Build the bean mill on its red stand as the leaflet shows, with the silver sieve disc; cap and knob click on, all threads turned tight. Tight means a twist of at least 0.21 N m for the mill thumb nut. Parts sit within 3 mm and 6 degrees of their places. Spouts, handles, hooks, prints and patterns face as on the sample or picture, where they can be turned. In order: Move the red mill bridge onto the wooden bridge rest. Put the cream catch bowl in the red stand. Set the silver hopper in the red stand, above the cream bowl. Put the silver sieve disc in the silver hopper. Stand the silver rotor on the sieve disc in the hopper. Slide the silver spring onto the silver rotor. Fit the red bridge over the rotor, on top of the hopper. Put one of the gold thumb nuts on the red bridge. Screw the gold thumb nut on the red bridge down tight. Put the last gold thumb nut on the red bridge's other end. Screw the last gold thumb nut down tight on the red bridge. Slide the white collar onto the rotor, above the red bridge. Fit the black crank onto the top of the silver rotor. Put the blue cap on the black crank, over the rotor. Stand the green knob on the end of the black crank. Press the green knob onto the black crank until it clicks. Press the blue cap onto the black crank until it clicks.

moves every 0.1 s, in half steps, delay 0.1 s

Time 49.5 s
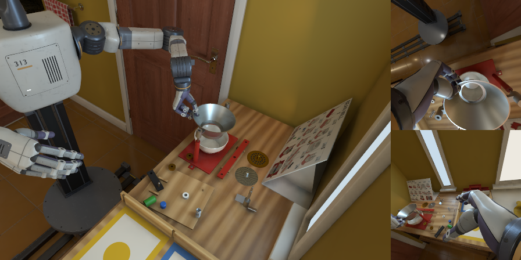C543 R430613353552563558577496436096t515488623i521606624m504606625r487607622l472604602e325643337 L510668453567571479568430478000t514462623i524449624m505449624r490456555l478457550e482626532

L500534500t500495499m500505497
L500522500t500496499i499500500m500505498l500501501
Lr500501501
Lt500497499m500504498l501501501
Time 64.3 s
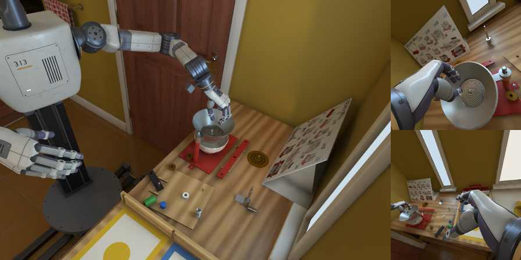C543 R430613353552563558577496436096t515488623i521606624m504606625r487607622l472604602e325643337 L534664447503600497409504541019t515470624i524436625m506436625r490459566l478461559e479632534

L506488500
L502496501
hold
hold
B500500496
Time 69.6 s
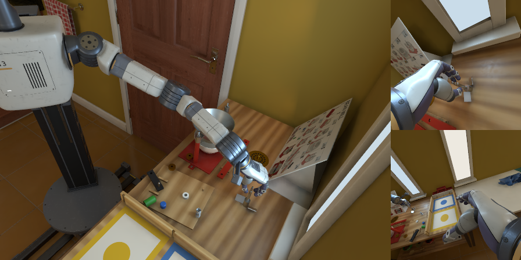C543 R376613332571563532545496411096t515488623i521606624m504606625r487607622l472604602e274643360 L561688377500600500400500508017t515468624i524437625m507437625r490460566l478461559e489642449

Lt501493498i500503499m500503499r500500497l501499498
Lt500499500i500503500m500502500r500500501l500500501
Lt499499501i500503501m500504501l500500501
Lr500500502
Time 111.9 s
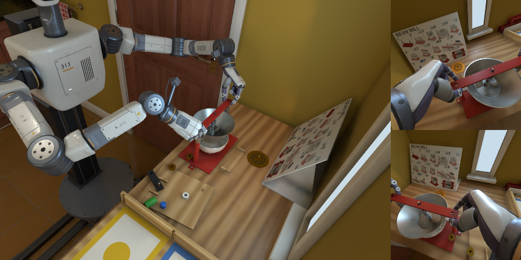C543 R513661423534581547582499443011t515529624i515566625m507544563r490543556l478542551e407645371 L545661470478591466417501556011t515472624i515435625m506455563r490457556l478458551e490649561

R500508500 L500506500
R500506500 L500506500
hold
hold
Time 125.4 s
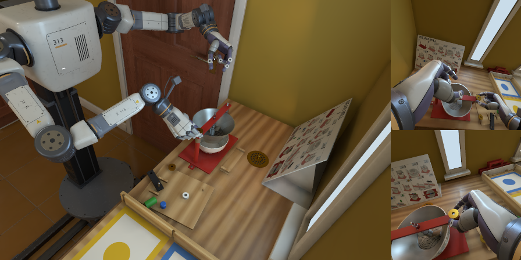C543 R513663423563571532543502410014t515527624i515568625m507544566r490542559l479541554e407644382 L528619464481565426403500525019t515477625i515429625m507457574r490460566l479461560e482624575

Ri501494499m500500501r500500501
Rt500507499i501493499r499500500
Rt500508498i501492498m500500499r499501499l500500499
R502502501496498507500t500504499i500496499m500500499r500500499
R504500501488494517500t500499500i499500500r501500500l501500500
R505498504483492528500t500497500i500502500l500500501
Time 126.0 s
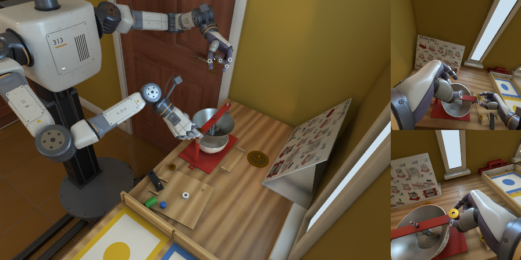C543 R513663423558575530544502410015t516527624i515568625m507544565r490542558l479541553e409642382 L528619464481565426403500525019t515477625i515429625m507457574r490460566l479461560e482624575

R505498504480492531500t500496500i500504500m500500501
R505496504480492531500t500491500i501508500m500500503r500500502l500500502e540452519
R506496502480492531500m500500505r499500503
R506496502480492531500t499495500i500504500m499500506r499500503
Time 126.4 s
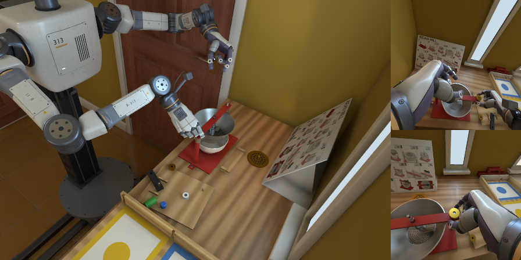C543 R513663424539590522549500413026t516519624i515576625m507544568r490542561l478541555e416633386 L528619464481565426403500525019t515477625i515429625m507457574r490460566l479461560e482624575

R506498502480492531500m499500505r499500503l500500502
R507498504480492531500r500500502
R507498504480492531500m500500502r500500502l500500502e536454538
R507498504480492531500r500500502e538444541
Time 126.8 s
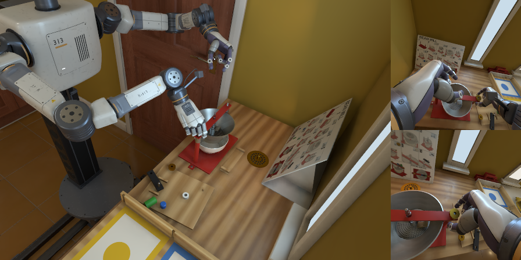C543 R514663424520597512553500415028t515517624i515577625m506544573r490542563l478540557e421628391 L528619464481565426403500525019t515477625i515429625m507457574r490460566l479461560e482624575

R505496504480490531500e535442542
R517498499484490524500r500499501l500499501e533442544
R542500492492488512500r500499501e523460541
R554500481497486503500
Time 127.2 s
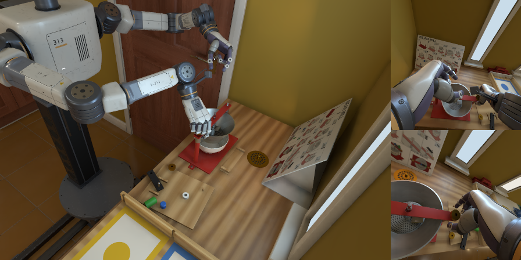C543 R516663424500600500559500419028t515517624i515577625m506544574r490541565l478540558e428617399 L528619464481565426403500525019t515477625i515429625m507457574r490460566l479461560e482624575

R546502472500484500500l501500501
R526500462501484498500
R502500454501484498500t499505499l501500501
R480500458501484498500t497506499
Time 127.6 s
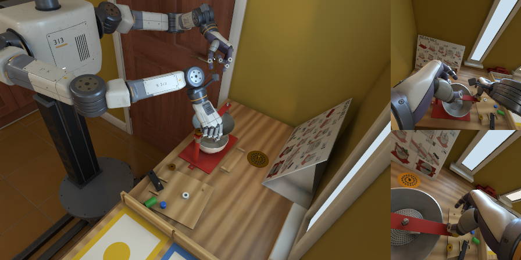C543 R523663418499600500569501427030t522515625i515577625m506544574r490541566l479540560e430614401 L528619465481565426403500525019t515477625i515429625m507457574r490460566l479461560e482624575

R461502471500484500500t492505499
R453504496500482500500t488499500
R456504526500482500500t488492501
R479502548500482500500t493489502e493498489
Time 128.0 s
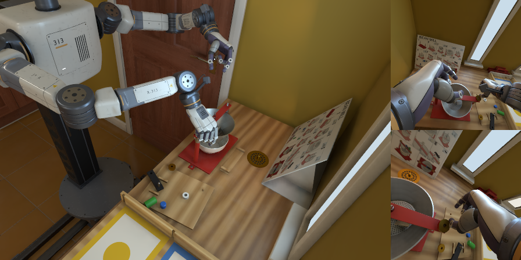C543 R517663415499600500575500434019t514526623i515577625m506544574r490540566l479539560e425615392 L528619464481565426403500525019t515477625i515429625m507457574r490460566l479461560e482624575

R507502552500484500500t497491501
R529502542500484500500t502495501
R542502521500484500500t505499500
R545500497500484500500t507503500
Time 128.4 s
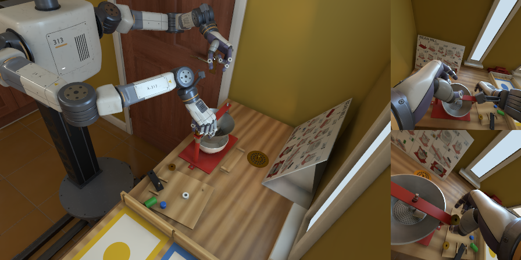C543 R519663424499600500582500443034t508512624i515577625m506544574r490540566l479539560e426615394 L528619464481565426403500525019t515477625i515429625m507457574r490460566l479461560e482624575

R537500474501484498500t507506500
R521500460501484498500t504509500
R498502453500484500500t500510500
R475502459500484500500t495509499
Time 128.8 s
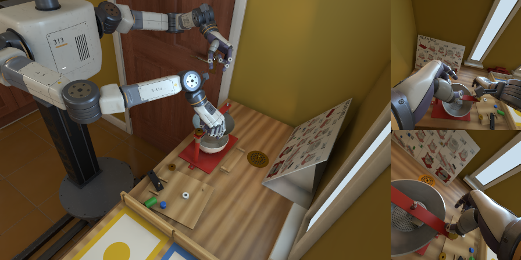C543 R525663421500600500588500453031t523515625i515577625m506544574r490540566l479539560e428615397 L528619465481565426403500525019t515477625i515429625m507457574r490460566l479461560e482624575

R458502474500484500500t491504499
R451504502500484500500t488495500
R459504531500482500500t490488502
R480504550500482500500t495486502e501498498
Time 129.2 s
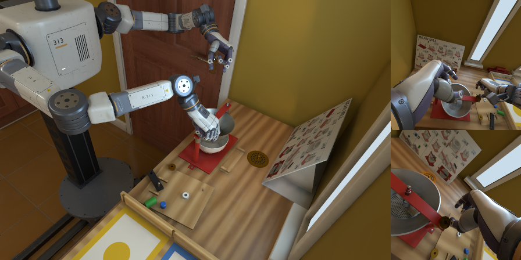C543 R518663417500600500593500462017t513529622i515577625m506544574r490540566l479539560e422616388 L528619463481565426403500525019t515477625i515429625m507457574r490460566l479461560e482624575

R508502555500484500500t500487502
R531500543500484500500t504492501
R543502522500484500500t508498501
R544502495500484500500t508504500
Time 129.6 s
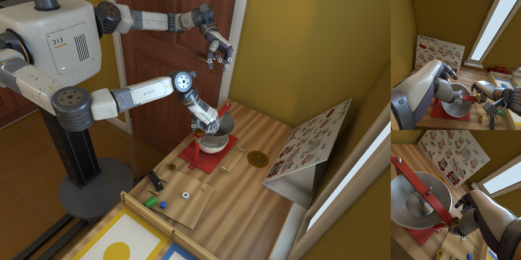C543 R520663426500600499596500474037t509508624i515577625m506544574r490540566l479539560e424616390 L528619464481565426403500525019t515477625i515429625m507457574r490460566l479461560e482624575

R534502471500484500500t505508500
R516500457500484500500t501510500
R492500451500486500500t496510500
R469502459500484500500t491507499
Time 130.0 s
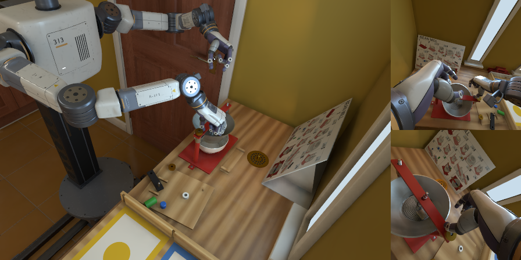C543 R526662423500600500599500485028t524517624i515577625m506544574r490540566l479539560e426616393 L528619465481565426403500525019t515477625i515429625m507457574r490460566l479461560e482624575

R450506478500484500500t489499500
R448506507500482500500t489491501
R460504536500482500500t494486502
R486502552500484500500t499487501e505500506
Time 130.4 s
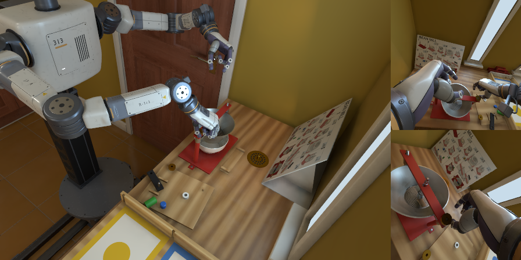C543 R518663420500600499600500496021t510524623i515577625m506544574r490540566l479539560e420617385 L528619463481565426403500525019t515477625i515429625m507457574r490460566l479461560e482624575

R512500556502484501500t503491501e518496524
R533500542502484501500t506495501
R545502516500484500500t508502501
R543500490500484500500t506507500
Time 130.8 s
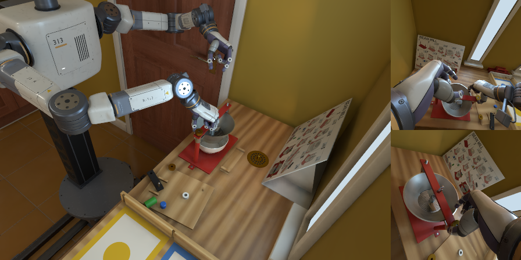C543 R521663429500600500600500507039t512507624i515577625m506544574r490540566l479539560e422617388 L528619464481565426403500525019t515477625i515429625m507457574r490460566l479461560e482624575

R531500468500484500500t502511500
R508502454500484500500t498511499
R484502449500484500500t493508499
R463504463500484500500t491501500
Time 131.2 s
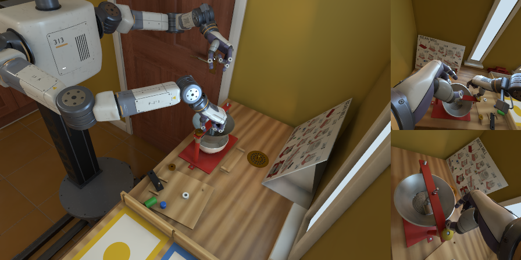C543 R526662425500600500598500518022t523523624i515577625m506544574r490540566l479539560e425617392 L528619465481564426403500525019t515477625i515429625m507457574r490460566l479461560e482624575

R448506486500484500500t491493501
R449506516500484500500t493487502
R460506540499482502500t498481503
R485504554501482503500t504479503e507500511
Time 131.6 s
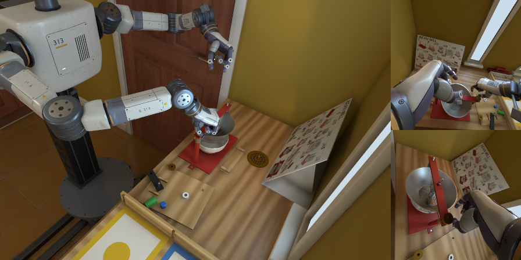C543 R518662423501600499596500528014t506531621i515577625m506544574r490540566l479539560e419619384 L528619464481565426403500525019t515477625i515429625m507457574r490460566l479461560e482624575

R507504559501482503500t510478504
R524502549502484501500t519485503 L496498505498500499500
R534502533502484501500t526492503
R531502509502486501500t532502504e524490539
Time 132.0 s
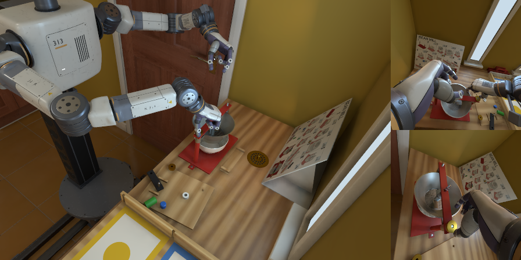C543 R522663428500600499592501540042t493504621i515577625m506544574r490540566l479539560e423619389 L528619463481565426403500525019t515477625i515429625m507457574r490460566l479461560e482625575

R522502490503486499500t532510503e512480516
R504502480503486499500t530517502e499482491
R481502480502486501500t523522500e482502471
R457502489502486501500t505513500i500496500e467508450
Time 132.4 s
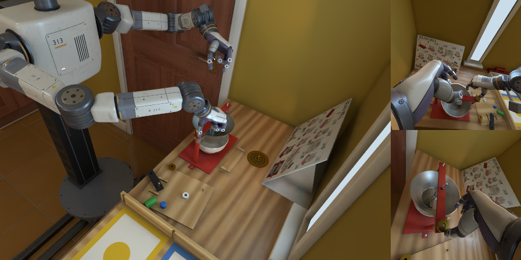C543 R524663424500600499586501550043t518502624i515577625m506544574r490540566l479539560e425616393 L528619464481564426403501525019t515477625i515429625m507457574r490460566l479461560e482624575

R439504502502486501500t497511500e460514441
R442504511500490500500t496505500i500499500e465512451
R465500506t497511499i501488498m500500499r500500499l500500499e481508473
Rt500529493i504470491m500500497r500500497l500500497e494504492
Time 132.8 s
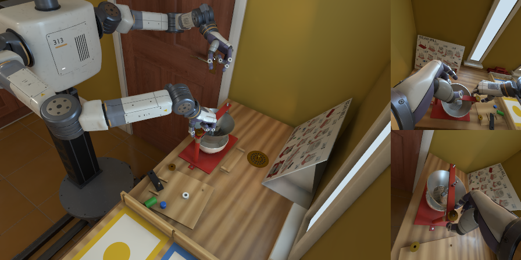C543 R514663424500600499582500558028t516516625i515574625m506544574r490540566l479539560e419618383 L528618464481564426403501525019t515477625i515429625m507457574r490460566l479461560e482624575

R501502498502500501500t499502500i500501500m500500501r500500501l500499500
Rt499495501
Rt498494502i498510502m500500502r500500502l500500502
Rt499497501i499504501
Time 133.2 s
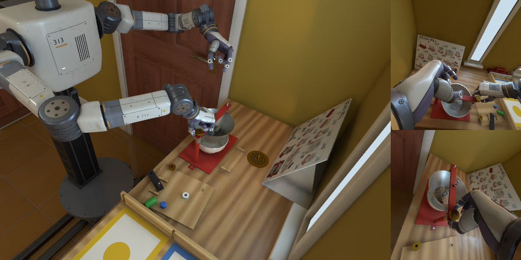C543 R514663424500600500582500558022t515521624i516572625m506544574r490540566l479539560e418619382 L528619464481564426403501525019t515477625i515429625m507457574r490460566l479461560e482624575

Rt500499500
Rt500508500i500494500
Rt500507500
Rt500506500i500494500
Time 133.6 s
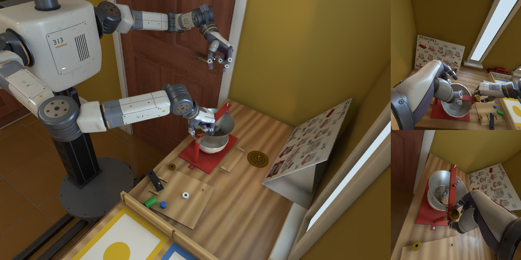C543 R514663424500600500582500558018t515524625i515571626m506543574r490540566l478539560e418619382 L528619464481564426403501525019t515477625i515429625m507457574r490460566l479461560e482624575

Rt500501500i500493500
Ri500493500
Rt501508498i501492498r500500499l501500499
Rt502520494i503482494m500500497r500500497l501500497
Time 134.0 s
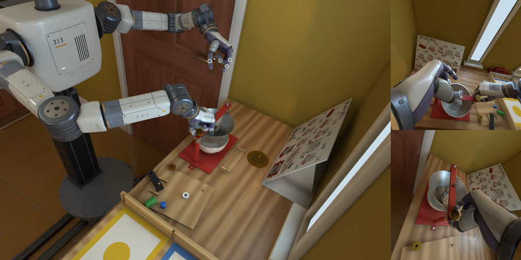C543 R514663424500600500582500558015t515525625i515567627m506543574r490540566l478539560e418618382 L528619464481564426403501525019t515477625i515429625m507457574r490460566l479461560e482624575

Rt503531488i505472488
R501500498500518500500t503532487i505471487m500500497r500500497l501500497
R501500498499548502500t503532488i505470487m500500497r500500497l501500497
R501500496499572502500m500500497r500500497
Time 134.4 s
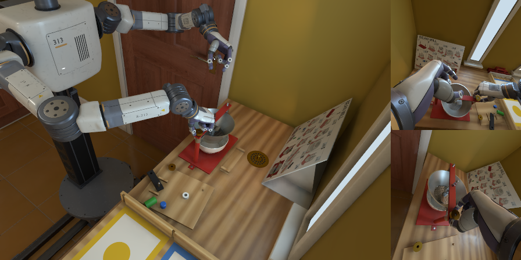C543 R514663424500600500586500551011t515528624i515565625m506544571r490540563l479539556e418618382 L528619464481564426403501525019t515477625i515429625m507457574r490460566l479461560e482624575

R502500494498582499500m500500497r500500497l500500498e502464494
R502500492498586499500t506531488m500500497r500500497l500500498
R502500488498586499500
R502500486498586499500t511531488m500500497r500501498l500501498
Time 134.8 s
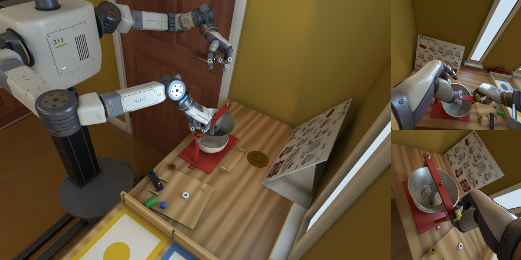C543 R514663426499600500600501500009t508530623i517563625m506544567r490540559l479539553e418613381 L528619465481564426403501525019t515477625i515429625m507457574r490460566l479461560e482624575

R501500484498588499500t514531488m500500497r500501498
R499498483498572499500
R498498480497542501500t512530489m500501498r500501499l500501499
Rt503525489i503474488
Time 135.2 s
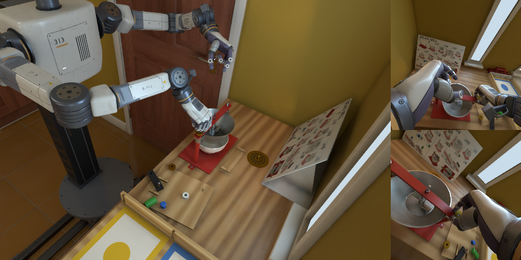C543 R515663427500600501587500451000t521546619i517555623m506544564r490541557l479541552e424612389 L529619465481564425403500525019t515477625i515429625m507457574r490460566l479461560e482624575

R489498476t498514493r499501499l500501499
R488498477498504499500t498515493r499501499
Rt497516493i502477489r499501499
Rr500501499
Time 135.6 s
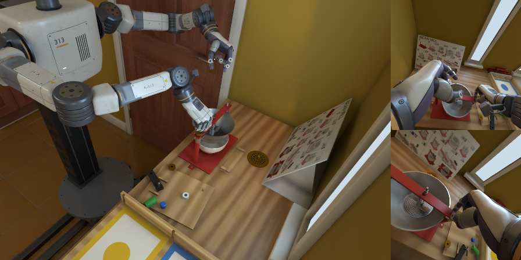C543 R515663427500600501587500450000t522546620i519555623m506545563r490542556l478542551e424612390 L529619465481564425403500525019t515477625i515429625m507457574r490460566l479461560e482624575

Rr500501500
Rt496507497i501484493m500500502r500500502l500499501
Rt494489502i498502499m500499507r500498506l501498506
Rt493477504i498515502m500500508r500498508l501498505
R490500478t493475504i498517502m500500506r500499507
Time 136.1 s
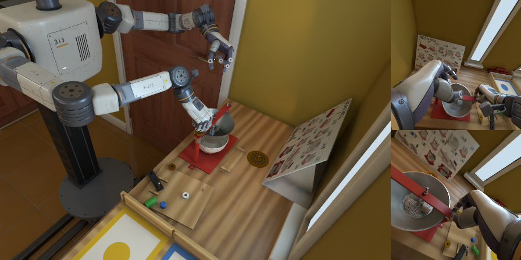C543 R515663427500600501587500450000t521541621i518557624m506544568r490541560l478540554e424612390 L529619465481564425403500525019t515477625i515429625m507457574r490460566l479461560e482624575

Rt494479502i497518501m500500505l500500502
Rt498493501i496513500r500500502
Rt500499500i498502500l500500502
R501500503500498500500t501499500i499501500
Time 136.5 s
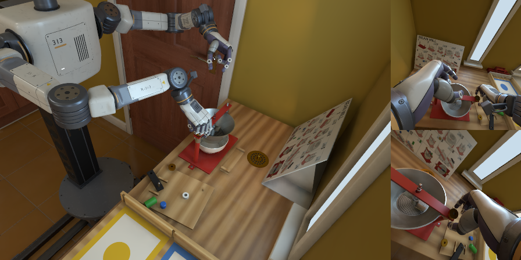C543 R513663423500600500586500449027t514518625i515577625m506544574r490541565l478539557e423612388 L528619463481564426403501525019t515477625i515429625m507457574r490460566l479461560e482624575

R501498504500488500500i500499500l500500502
R503496503500478500500
R525498508500474500500l501500501e509494511
R550502514500476500500
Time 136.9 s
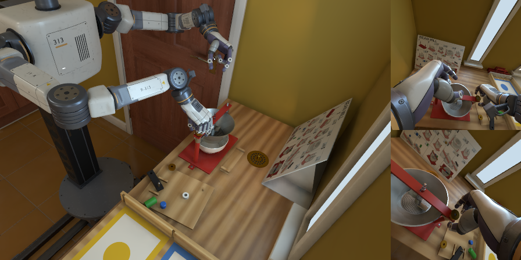C543 R514663424500600500591500458028t515518625i515576626m506544574r490540566l478539559e423612387 L528619464481564426403501525019t515477625i515429625m507457574r490460566l479461560e482624575

R560502508500478500500
R552502495500478500500
R534500473500478500500t499504500
R513500458501478498500
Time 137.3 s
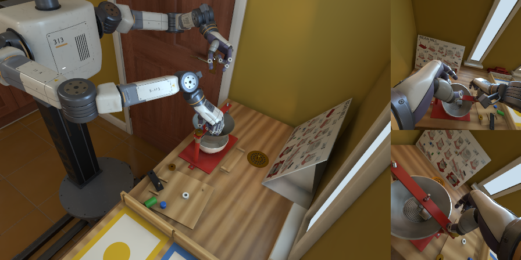C543 R525663426499600500596501473030t517515625i515576626m506544574r490540566l479539559e426612394 L528619465481564426403501525019t515477625i515429625m507457574r490460566l479461560e482624575

R486500456501478498500t497503499
R465502464500478500500t493500499
R451504489500476500500t493495500
R450506514500476500500t492488501
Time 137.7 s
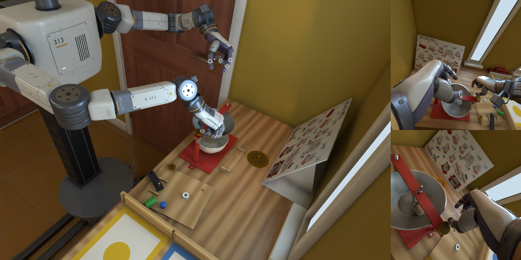C543 R523662419500600500599500488018t516527623i515576626m506544574r490540566l479539559e423613388 L528619464481564426403501525019t515477625i515429625m507457574r490460566l479461560e482624575

R466504542500476500500t498487502e490500484
R489498555500476500500t501491501
R516498551500478500500t502495501
R534500538500478500500t504499500
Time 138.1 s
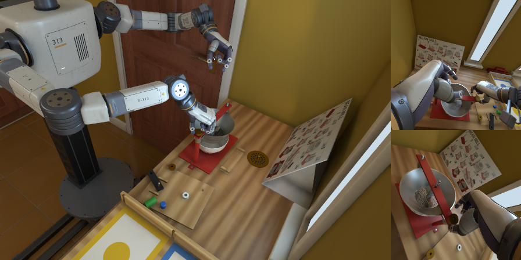C543 R518663428500600500600500507034t511511624i515576626m506544574r490540566l479539559e421614385 L528619464481564426403501525019t515477625i515429625m507457574r490460566l479461560e482624575

R545502510500478500500t503502500
R542502488500478500500t502505500
R525500466500478500500t499507500
R506500454500478500500t495507500
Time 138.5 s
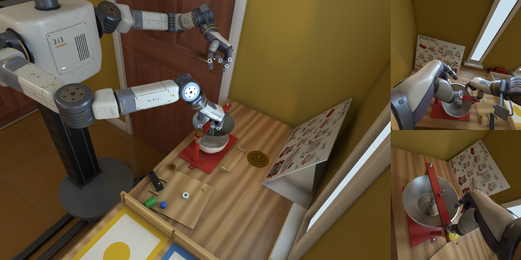C543 R525663429500600500598500520033t521512625i515576626m506544574r490540566l479539559e425615392 L528619464481564426403501525019t515477625i515429625m507457574r490460566l479461560e482624575

R482502450500478500500
R459506462500478500500t492501500i500496500
R439508481499476502500t495503499i501488498m500500499r500500499l500500499
R430508501499478502500t498489502i500497500m500500501r500500501l500499500e460506446
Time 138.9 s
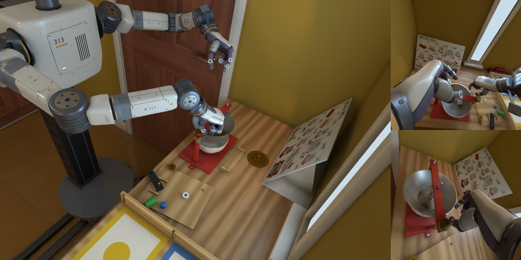C543 R522662423501600500594499535008t516536621i515574626m506544574r490540566l479539559e422616388 L529619464481564426403500525019t515477625i515429625m507457574r490460566l479461560e482624575

R445508508499486502500t500477505m500500501e470504461
Rt504464509m500500501r500500501l500500501
Rt506455510i500501500
Rt507449509
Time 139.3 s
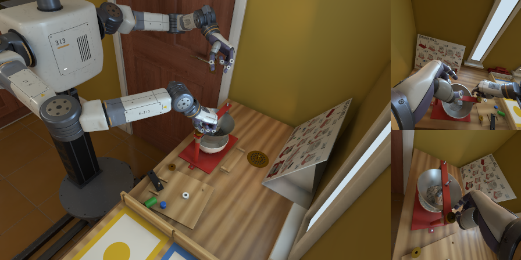C543 R517663424501600500590499543000t507551615i515572626m506544575r490540566l479539560e418617382 L530620464481564426403500525019t515477625i515429625m507457574r490460566l479461560e482625575

Rt511444508
Rt513440507
R471500497t517439505i500501500
R476494497t520440504
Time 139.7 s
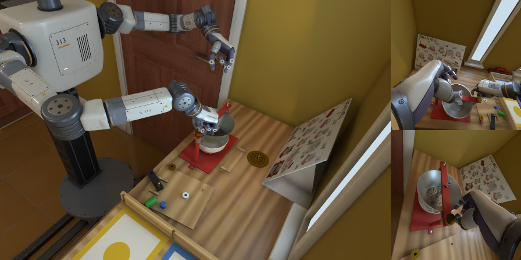C543 R518662424502600500590499543000t505545618i515572625m506544575r490540566l479539560e418617382 L530620464481564426403500525019t515477625i515429625m507457574r490460566l479461560e482624575

R480486496
R484488497
R504482499t507499499
Rt495525502
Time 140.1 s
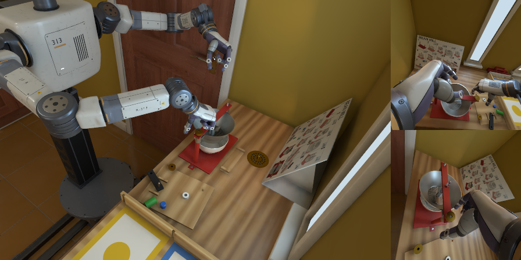C543 R515659424500600500590500543055t524489623i515573625m506544575r490540566l479539560e419616383 L527618464482564426403501525019t515477625i515429625m507457574r490460566l479461560e482625575

R510500501t493528502
Rt493519500
Rt496509499
hold
